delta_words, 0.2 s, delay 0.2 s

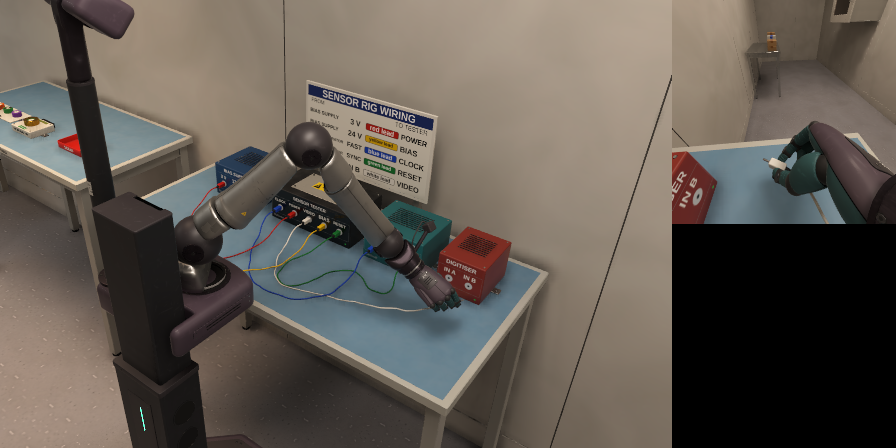R 326 983 1221, 51 80 31, 52 0 -85, 1, tips 16 36 125, 16 59 125, 6 44 64, -10 42 57, -22 42 52. Base. Camera 1077, 2 53 85, 100 -3 0

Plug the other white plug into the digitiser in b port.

R right 12 down 10 away 38 ccw 20 close 1t501508498i501492497m500501499r500500500l500500500 B500500500
